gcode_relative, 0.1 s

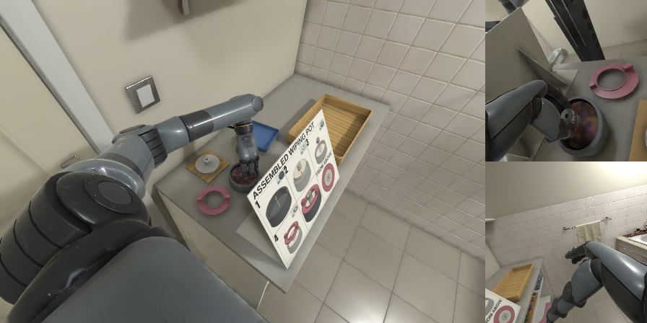R 485 -295 379, 45 65 -61, 88 -44 18, 96, tips 17 -13 122, 29 106 123, 6 107 125, -18 107 121. L 510 347 76, 2 0 -100, 57 82 1, 27, tips 17 -24 124, 25 -68 125, 6 -67 125, -13 -40 66. Base. Head 38 49. Camera 112 47 695, 51 40 -76, 61 -79 0

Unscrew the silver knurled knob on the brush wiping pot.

T2 G91 G1 X-0.3 Y0.3 Z-0.3 A-0.3 B0.1 C10.5 S8.6
T2 M100 (thumb) 1.8 -13.8 -5.5
T2 M100 (index) -0.5 6.9 -2.0
T2 M100 (middle) 0.0 6.4 -2.6
T2 M100 (ring) 0.1 0.1 -2.4
